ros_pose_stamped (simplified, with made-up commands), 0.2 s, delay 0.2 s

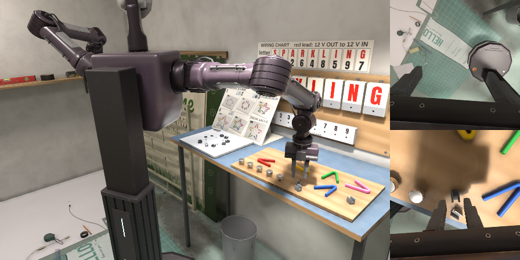R 172 -583 61, -1 0 -100, 4 -100 0, 29. L 327 463 331, 0 0 -100, 0 -100 0, 110. Base. Camera -777 -601 571, 86 40 -33, 40 -91 -5
right_pose: {position: {x: 0.1721, y: -0.5833, z: 0.0611}, orientation: {x: -1.000, y: -0.018, z: 0.003, w: 0.001}}
right_gripper: {position: 0.0288}
left_pose: {position: {x: 0.3268, y: 0.4625, z: 0.3313}, orientation: {x: 1.000, y: 0.000, z: -0.001, w: 0.000}}
left_gripper: {position: 0.1100}
base: {forward: 0.0000, left: 0.0000, turn_left: 0.000}

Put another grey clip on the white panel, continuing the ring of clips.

right_pose: {position: {x: 0.1771, y: -0.5841, z: 0.0415}, orientation: {x: -1.000, y: -0.011, z: 0.001, w: 0.001}}
left_pose: {position: {x: 0.3269, y: 0.4626, z: 0.3312}, orientation: {x: 1.000, y: 0.000, z: -0.002, w: 0.000}}
base: {forward: -0.0001, left: -0.0001, turn_left: 0.000}
